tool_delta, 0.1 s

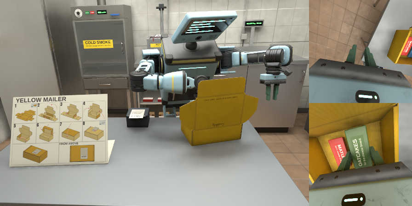R 225 515 986, 5 97 -25, -98 -1 -20, 54. L 583 412 1050, 1 99 -17, -100 -1 -9, 24. Base. Camera 583, -1 37 93, 100 4 0

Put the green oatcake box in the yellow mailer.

R495500522500500500494 L500500500 B500500500
